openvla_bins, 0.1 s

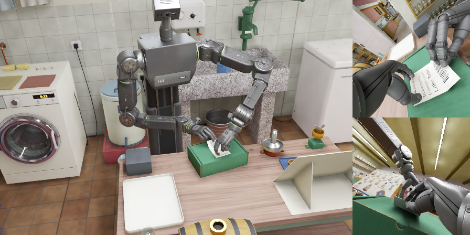R 182 107 1541, 73 67 -15, 15 -37 -92, 0, tips 13 35 104, 20 44 105, 5 44 105, -8 35 47, -18 35 42. L 218 156 1478, 4 85 53, 86 -30 41, 40, tips 13 -13 104, 20 -66 105, 5 -66 105, -9 -34 55, -18 -33 50. Base. Camera 1004, -4 -85 -52

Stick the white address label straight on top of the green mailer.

128 128 128 128 128 128 0 128 128 128 128 128 128 128 128 128 128 128 128 128 128 128 128 130 129 128 128 128 128 128 128 128 128 128 128 128 128 128 128 128 128 128 128 128 128 128 128
